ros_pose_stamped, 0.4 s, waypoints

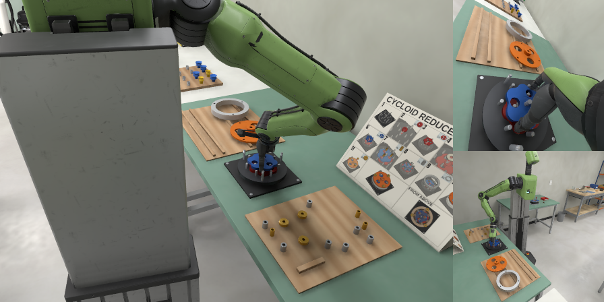R 277 -422 898, 0 -1 -100, 92 -40 0, 60, tips 15 -4 125, 14 97 126, 6 45 62, -10 43 55. Base. Camera -605 -75 1570, 80 -20 -56, -23 -97 2
pose: {position: {x: 0.2768, y: -0.4215, z: 0.8979}, orientation: {x: 0.836, y: 0.549, z: -0.002, w: 0.003}}
gripper: {position: 0.0600}
thumb: {thumb_x: 0.0147, thumb_y: -0.0041, thumb_z: 0.1247}
index: {index_x: 0.0139, index_y: 0.0965, index_z: 0.1263}
middle: {middle_x: 0.0064, middle_y: 0.0453, middle_z: 0.0624}
ring: {ring_x: -0.0099, ring_y: 0.0428, ring_z: 0.0553}
base: {forward: 0.0000, left: 0.0000, turn_left: 0.000}

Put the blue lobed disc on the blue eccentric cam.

pose: {position: {x: 0.2758, y: -0.4213, z: 0.8978}, orientation: {x: 0.835, y: 0.550, z: -0.002, w: 0.002}}
gripper: {position: 0.0627}
thumb: {thumb_x: 0.0145, thumb_y: -0.0055, thumb_z: 0.1248}
index: {index_x: 0.0148, index_y: 0.1007, index_z: 0.1253}
base: {forward: -0.0001, left: 0.0000, turn_left: 0.000}
